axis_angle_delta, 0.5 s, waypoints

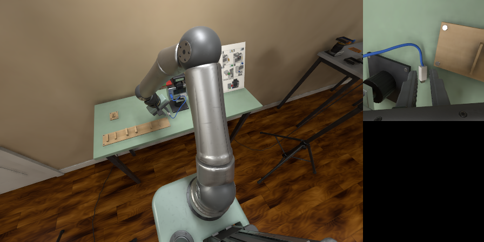R 517 30 51, 10 -41 -91, -21 88 -42, 17. Base. Camera 1 124 665, 56 -21 -81, -35 -94 0

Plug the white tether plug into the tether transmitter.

position: 1.1 -1.2 -2.2; rotation: 0.01 -0.12 -0.99 5.3; gripper: 2.1
base: 0.0 0.0 0.0
